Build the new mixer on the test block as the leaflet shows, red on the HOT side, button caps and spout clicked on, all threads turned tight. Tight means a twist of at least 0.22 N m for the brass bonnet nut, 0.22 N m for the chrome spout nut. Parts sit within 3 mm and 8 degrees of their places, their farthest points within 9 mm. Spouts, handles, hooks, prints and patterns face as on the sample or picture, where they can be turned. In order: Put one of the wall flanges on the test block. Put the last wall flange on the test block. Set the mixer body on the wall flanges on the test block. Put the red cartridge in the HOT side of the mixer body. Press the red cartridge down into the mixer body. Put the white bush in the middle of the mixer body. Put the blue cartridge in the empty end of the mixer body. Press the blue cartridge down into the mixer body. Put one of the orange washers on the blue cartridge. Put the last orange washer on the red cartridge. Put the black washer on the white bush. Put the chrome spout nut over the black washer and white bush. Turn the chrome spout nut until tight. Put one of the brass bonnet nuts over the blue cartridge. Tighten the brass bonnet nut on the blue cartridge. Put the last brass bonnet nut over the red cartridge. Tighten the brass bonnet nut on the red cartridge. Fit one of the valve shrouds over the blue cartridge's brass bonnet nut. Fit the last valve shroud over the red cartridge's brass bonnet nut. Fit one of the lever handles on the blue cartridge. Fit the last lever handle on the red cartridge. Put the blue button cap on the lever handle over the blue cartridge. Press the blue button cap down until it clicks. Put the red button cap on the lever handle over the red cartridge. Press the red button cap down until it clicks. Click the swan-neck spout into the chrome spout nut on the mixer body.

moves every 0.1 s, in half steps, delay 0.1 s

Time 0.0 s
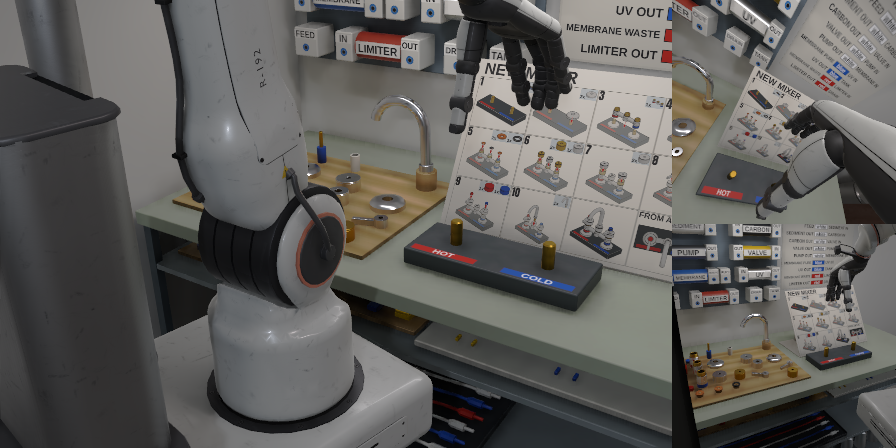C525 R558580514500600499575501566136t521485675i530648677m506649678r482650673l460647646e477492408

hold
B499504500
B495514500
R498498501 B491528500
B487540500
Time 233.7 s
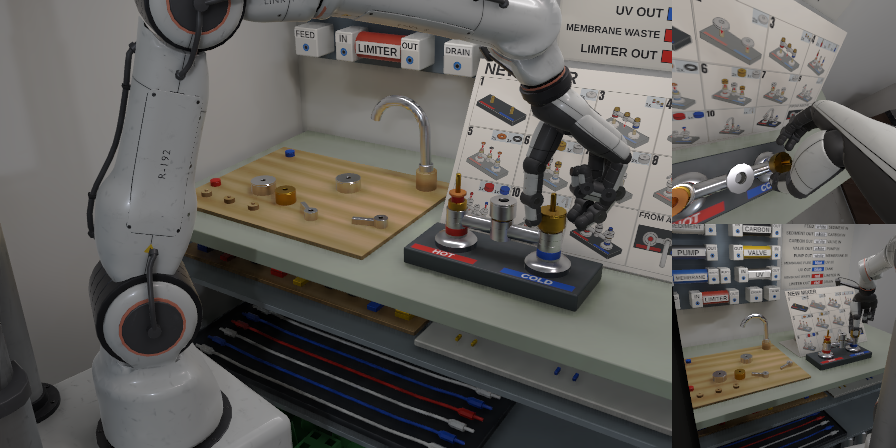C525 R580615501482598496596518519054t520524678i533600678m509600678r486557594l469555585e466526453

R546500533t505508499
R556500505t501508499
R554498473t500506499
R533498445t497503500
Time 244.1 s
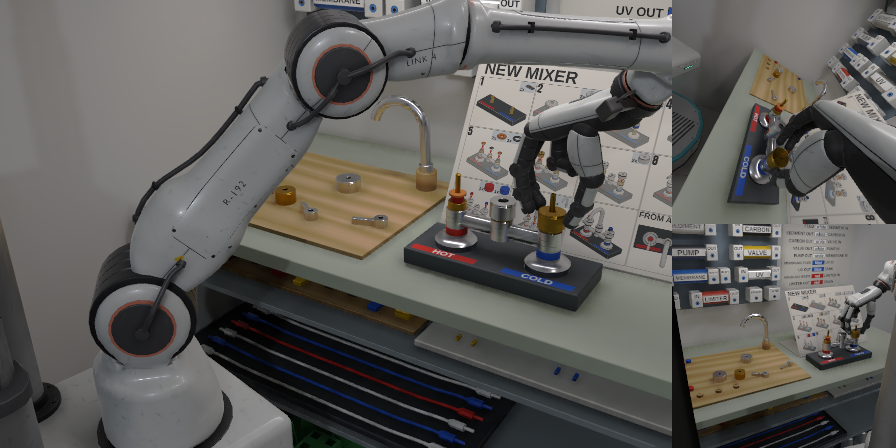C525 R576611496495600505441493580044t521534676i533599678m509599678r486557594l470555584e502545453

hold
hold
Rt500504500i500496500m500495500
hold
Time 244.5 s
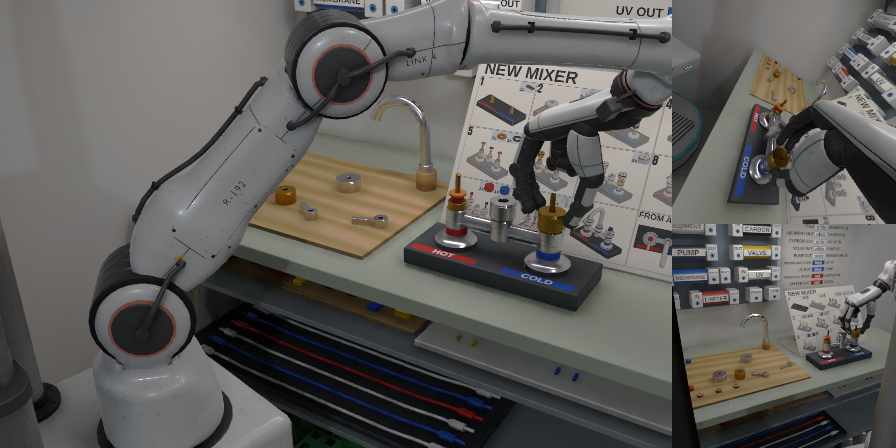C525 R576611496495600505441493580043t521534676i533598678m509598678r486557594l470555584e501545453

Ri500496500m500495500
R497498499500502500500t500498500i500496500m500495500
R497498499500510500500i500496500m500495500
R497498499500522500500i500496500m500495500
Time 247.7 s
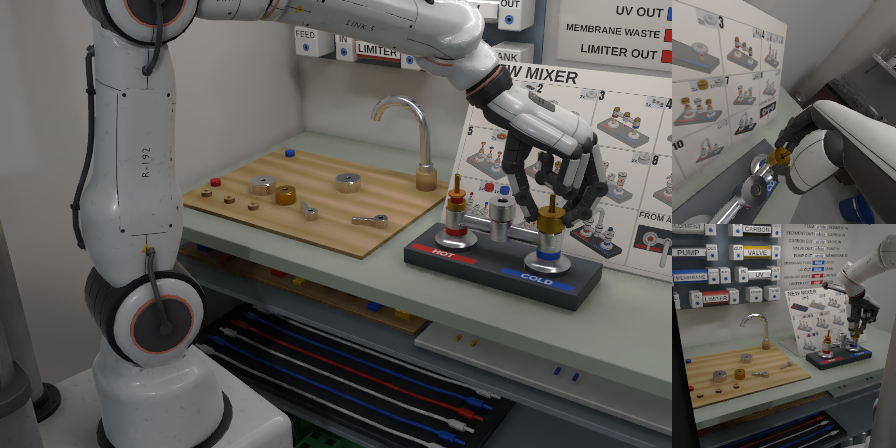C525 R576612496506600498596493474029t520540676i534590678m508591678r486561579l469560572e453523450

R496496502500518500500t508547480i496474490m499472487
R496496502500534500500t508549479m499471486
R496496502498546501500i495473490
R496496502498550501500
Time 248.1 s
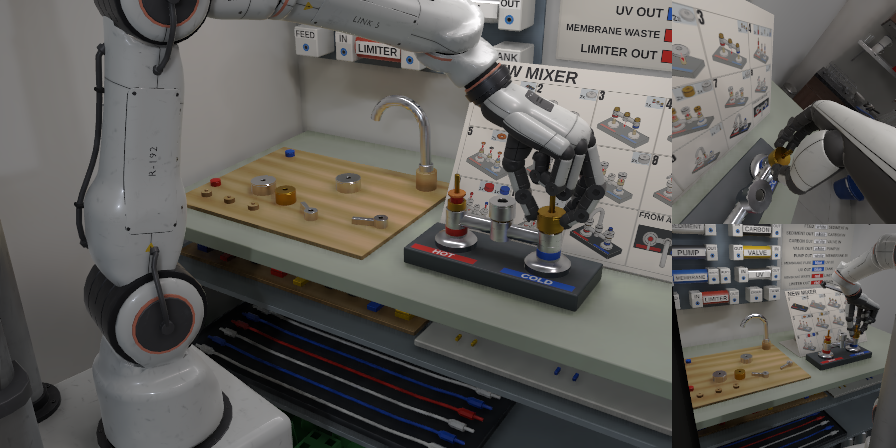C525 R576612496506600496588493453028t520541676i534589678m508591678r486561579l469560572e458525453

R496496502500548500500
R496496502500536500500
R496496502498522501500
R494496501498512501500
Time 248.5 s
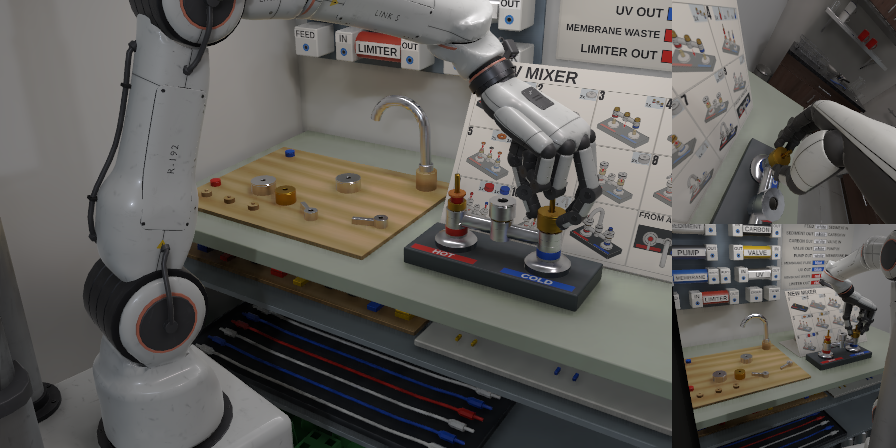C525 R576612496505600495573493432028t519541676i534589678m508591678r486561579l469560572e464527459

R494496501500508500500
hold
Rt511548479i495473489m499470485
hold
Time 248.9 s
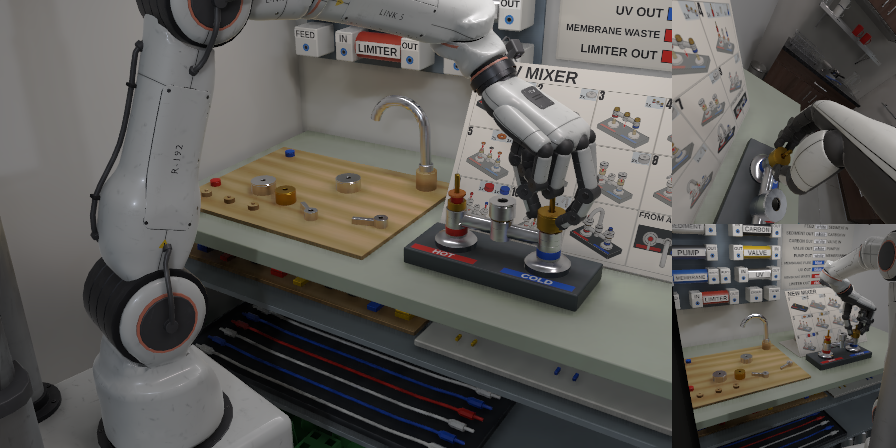C525 R576612496505600495571493430028t518541675i534589678m508591678r486561579l469560572e465527460

hold
R496496500500512500500
R496496500500522500500t512548479
R495496503500524500500
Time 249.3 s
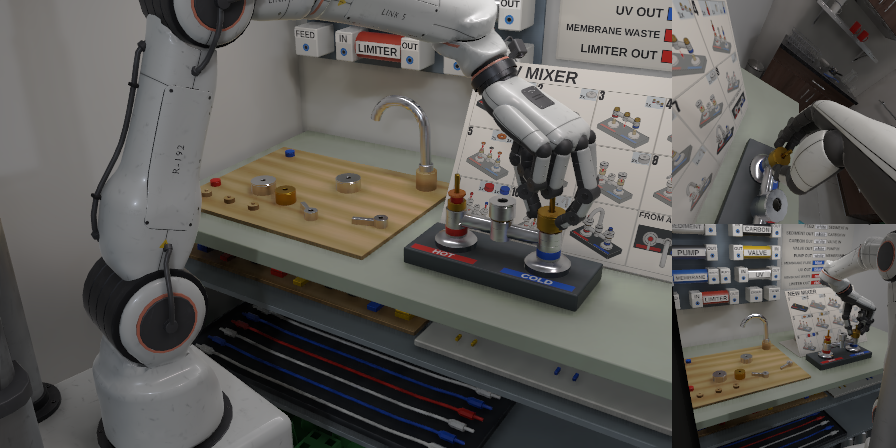C525 R576612496504600494566493425028t519541676i534589678m509591678r486561579l469560572e467528461

R495496503500520500500
R494496501500516500500
R494496501500512500500
hold
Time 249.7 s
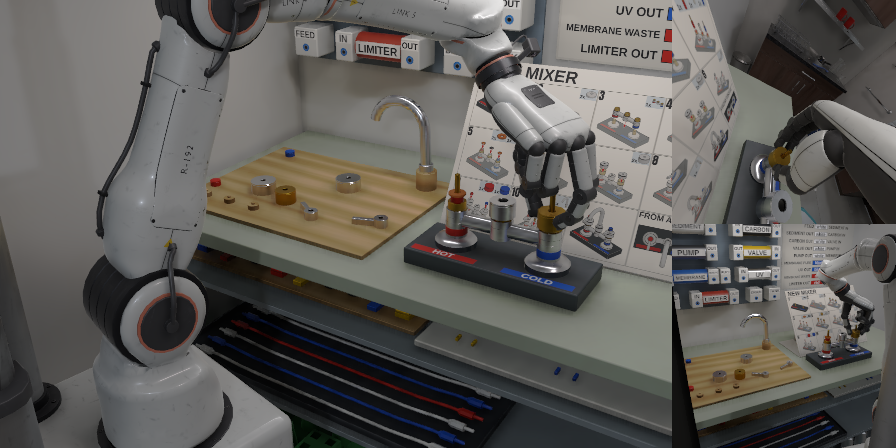C525 R576612496504600494558493419028t518541676i535589678m509591678r486561579l469560572e469529463

Rt514549479
hold
hold
Rt507526492i497486495m499484493
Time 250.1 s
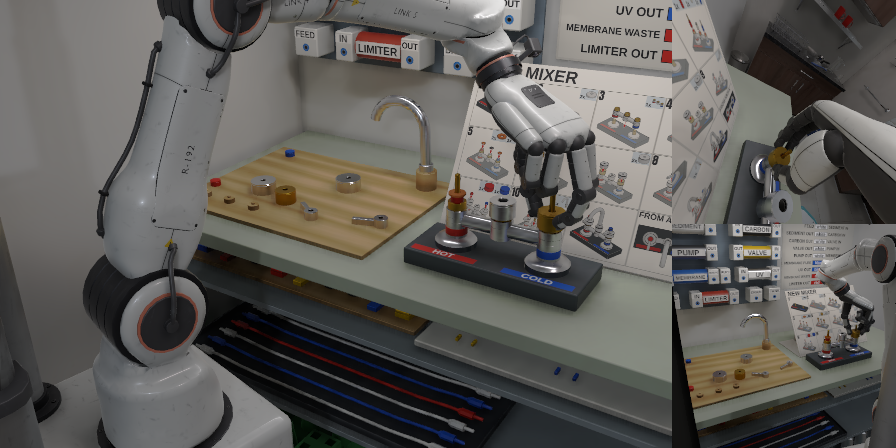C525 R576612496504600494558493419028t519541676i535589678m509591678r486561579l469560572e469529464

Rt499500500i500499500m500499500
Rt500499500i500501500m500501500
Rt500498500i500501500m500501500
Rt500498499i499501499m500501499
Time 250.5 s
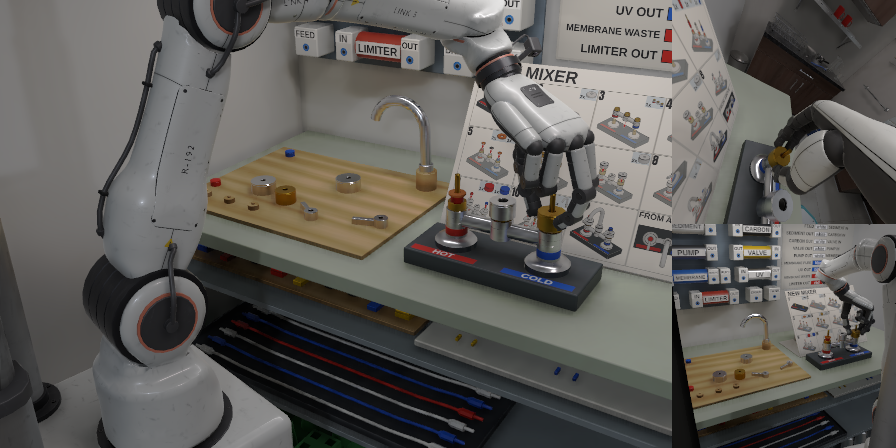C525 R576612496504600494557493418033t519539676i536593679m509594679r486561579l469560572e469529464

R497496499t500497500i499500499m500501499
R497486499t501494500i499506499m500506499r500498505l501498504
R496472500t502496501i498506499m500506499l500498504
R487450506500496500500t502497501i498506500m500504500r500498510l501497508
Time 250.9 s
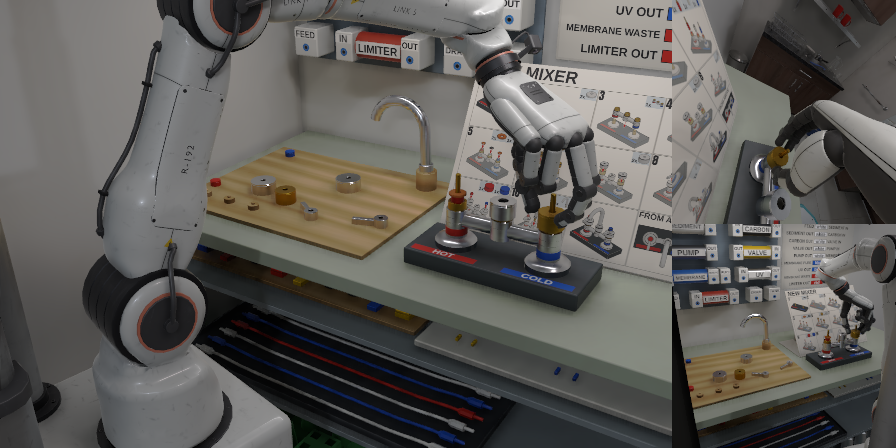C525 R576609497504600494556493418044t519534676i534598678m509600678r486559583l469558575e469529463

R477438516500492500500t502497501m500502500r500498507l500499505
R454438534500486500500i500502501r500500505l500500505
R434450551500480500500r500500503l500500502
R420470560500478500500r500500503l501500502
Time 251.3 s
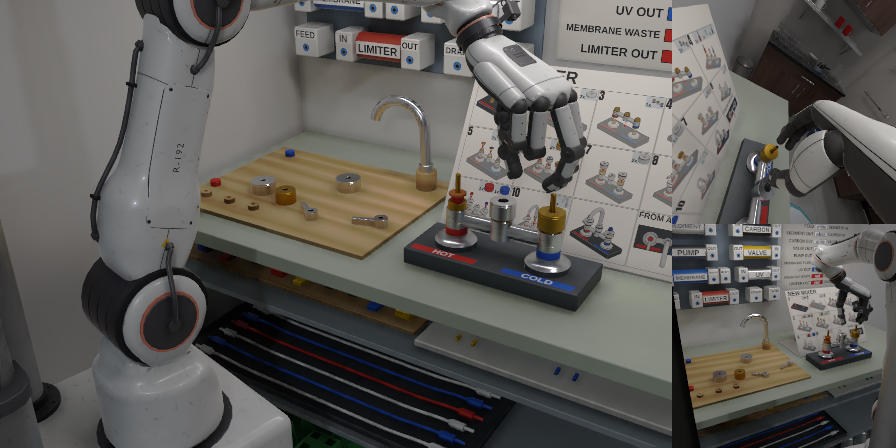C525 R567597504505600494565492424049t521531677i533602678m509601678r486558590l469557581e462526461

R417484562501476502500l501500502
R414494565499474503500r500499502l501500502
R414498565501474502500l500499502
R414500565501474502500
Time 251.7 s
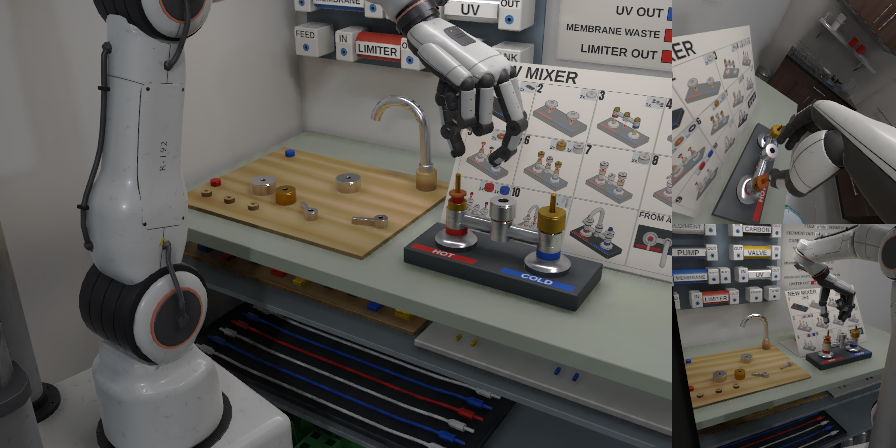C525 R549595519506600494578492438049t521531677i533602678m509602678r486557593l470556584e453524457

R414498565502474504500l500499501
R416500564502474504500
R416500564502474504500
R414500565502472504500
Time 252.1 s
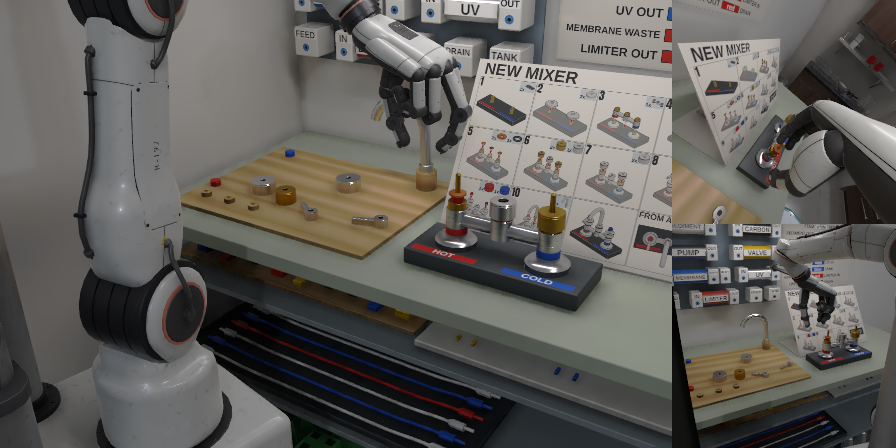C525 R530595533506600495589492454049t521531677i533602678m509602678r486557594l469555585e448524454

R416498564502474504500
R416500564504474503500
R416500564503474501500
R416500564501474502500
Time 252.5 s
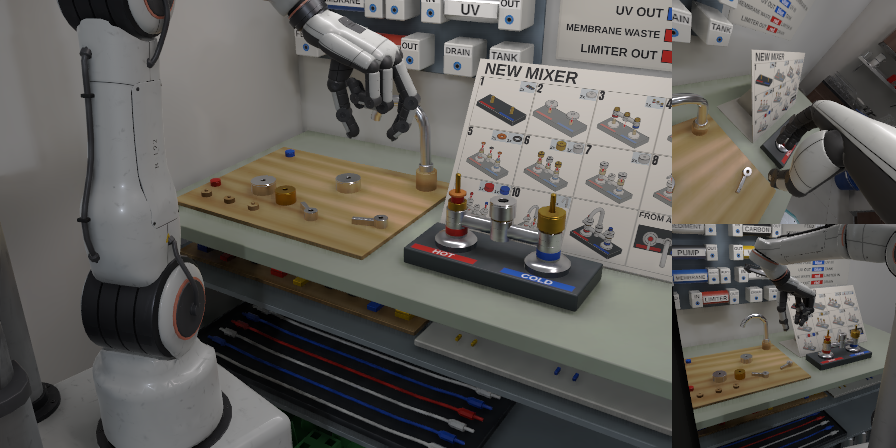C525 R512594548507600497596492473049t521531677i533602678m509602678r486557594l469555585e446523455

R417502566502474504500
R417504566502472504500
R418510563502474504500
R419524563502476504500
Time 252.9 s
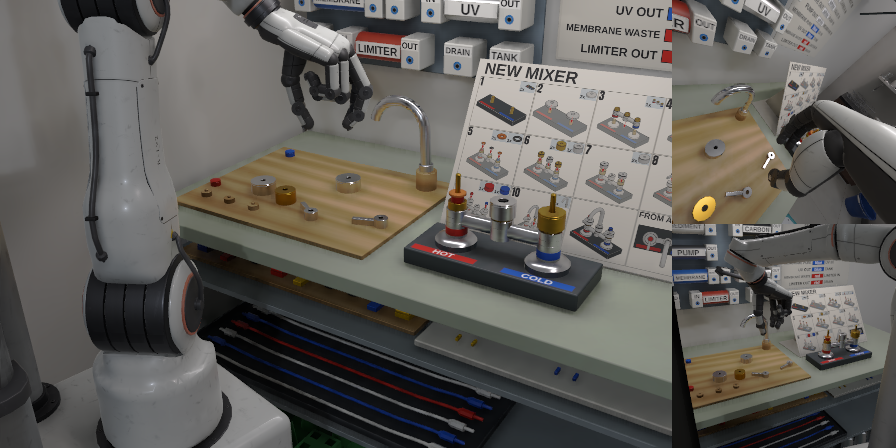C525 R493596562507600498599493492049t521531677i533602678m509602678r486557594l469555585e445524459

R423540561504476503500
R436560550504478503500
R449576541502482504500
R465582529502488504500
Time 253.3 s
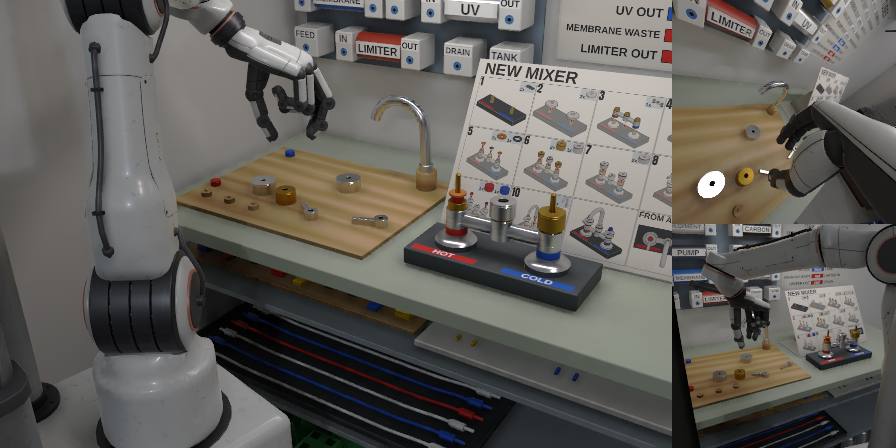C525 R479608574507600499599494508049t521531677i533602678m509602678r486557594l469555585e443525466

R479578517503492501500
R491566504
R496552502
R500534500
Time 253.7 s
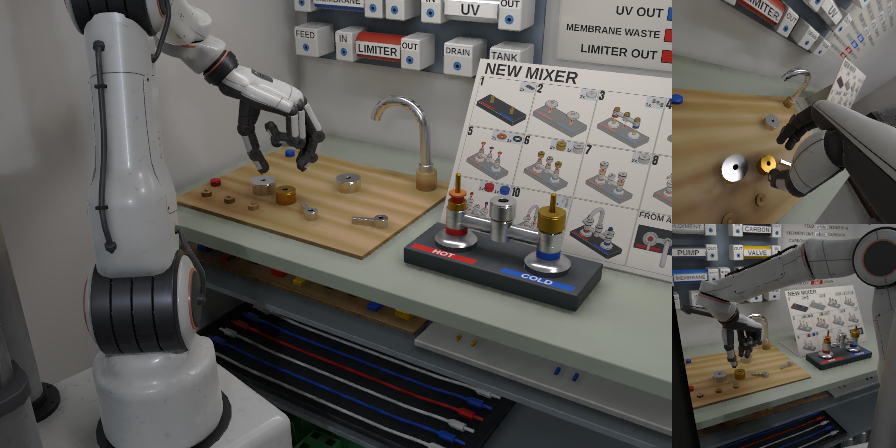C525 R475623577507600500599494511049t521531677i533602678m509602678r486557594l469555585e442527470

R501520497501500502500
R501508497
hold
hold
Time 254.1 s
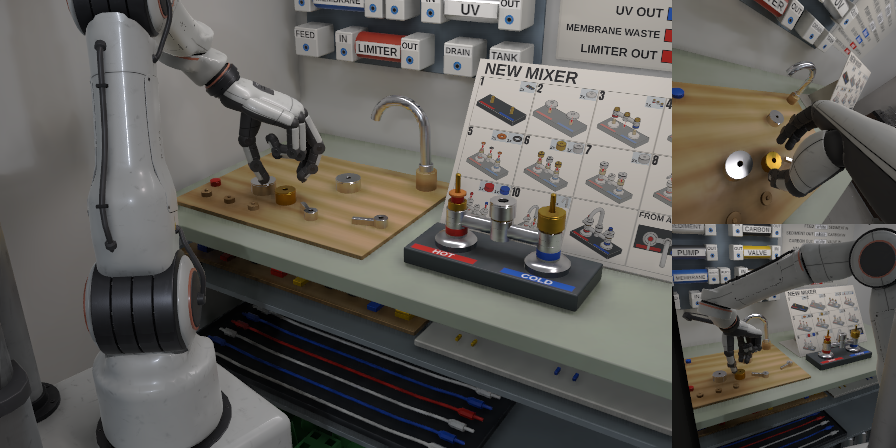C525 R475626577506600500599494511049t521531677i533602678m509602678r486557594l469555585e442527471

R501500497
hold
R501504497
R501512497
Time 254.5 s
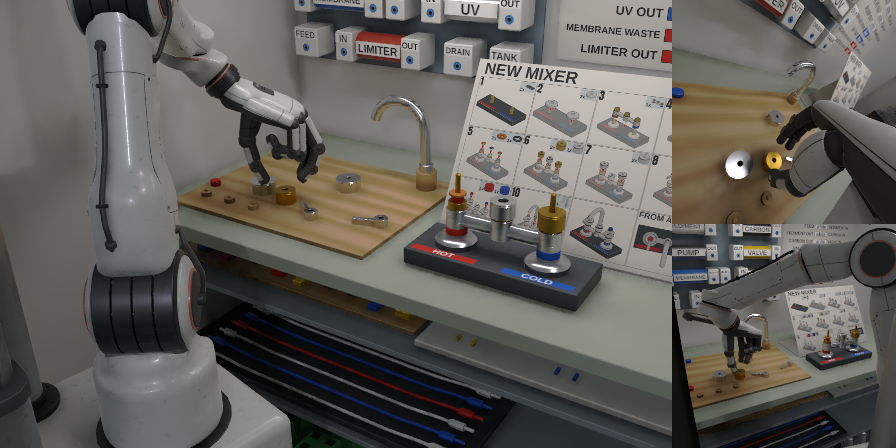C525 R475626577506600500599494511049t521531677i533602678m509602678r486557594l469555585e442527471

R501524497
R501532497
R502530499
R502518499
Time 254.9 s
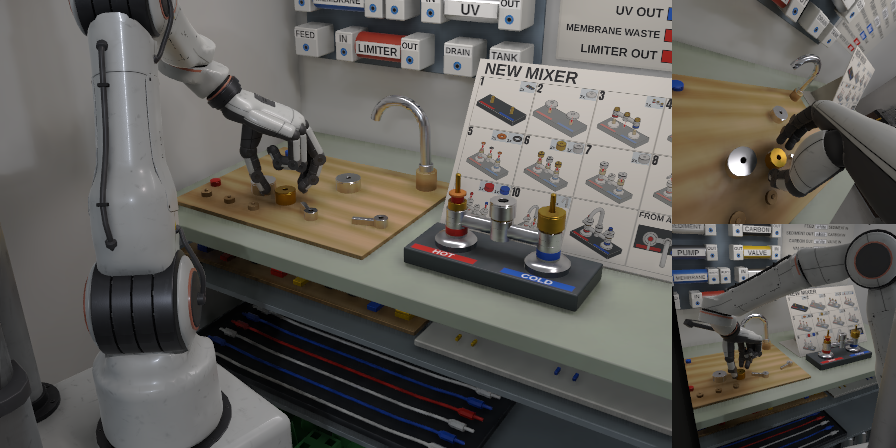C525 R476632577506600500599494511049t521531677i533602678m509602678r486557594l469555585e442528473

R501508497
R499504498
hold
hold
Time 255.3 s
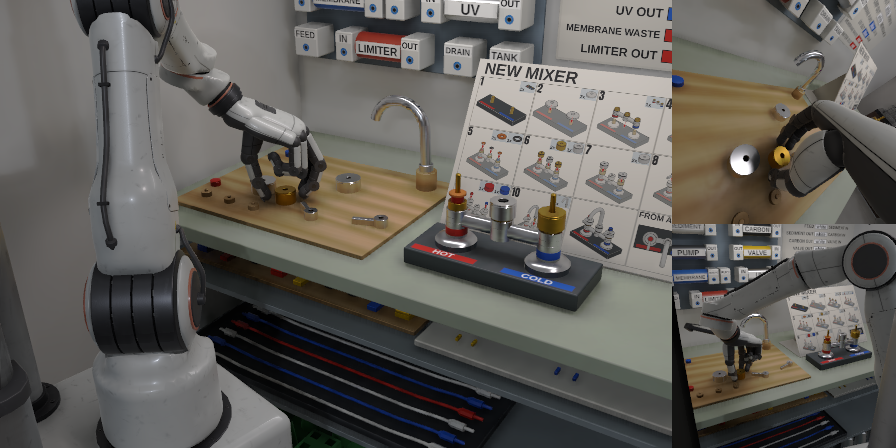C525 R476634577506600500599494511049t521531677i533602678m509602678r486557594l469555585e442528474

R501498497
hold
hold
hold
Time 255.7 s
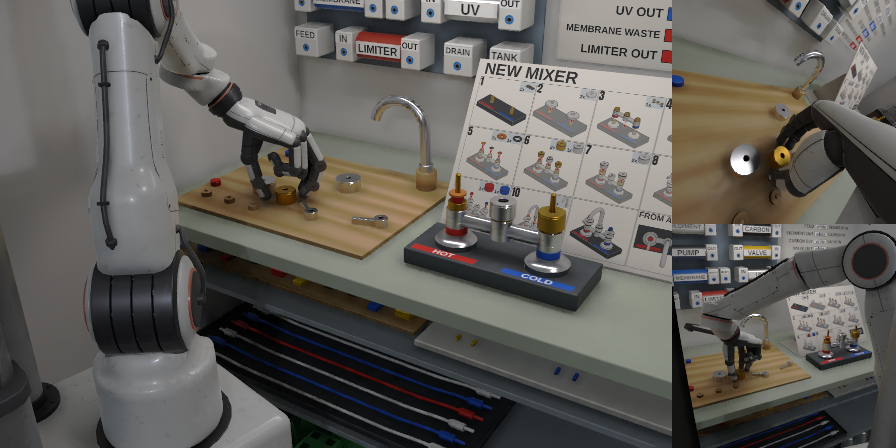C525 R476634577506600500599494511049t521531677i533602678m509602678r486557594l469555585e442528474

R501498497
R503498496
hold
hold
